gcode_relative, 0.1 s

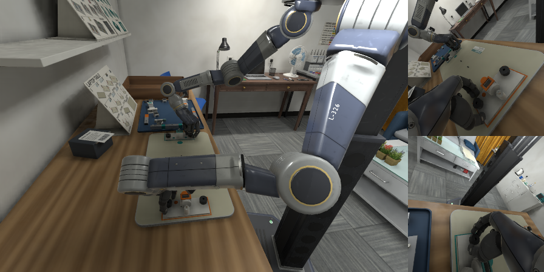R 455 -202 831, 0 -1 -100, -93 37 -1, 23, tips 15 27 124, 23 65 125, 6 66 125, -10 40 66, -21 39 59. L 459 224 831, 0 0 -100, 5 100 0, 43, tips 15 -18 124, 23 -76 125, 6 -76 125, -10 -40 66, -21 -39 60. Base. Camera 339 600 1298, 5 -86 -51, -99 -9 5

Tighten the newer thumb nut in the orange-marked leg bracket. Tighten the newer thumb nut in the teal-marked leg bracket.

T1 G91 G1 X0.0 Y0.0 Z0.0 A0.0 B0.0 C0.0 S15.5
T1 M100 (thumb) 0.1 1.4 0.0
T1 M100 (index) 0.0 -1.8 0.0
T1 M100 (middle) 0.0 1.0 0.1
T2 G91 G1 X0.0 Y0.0 Z0.0 A0.0 B0.0 C0.0 S42.7
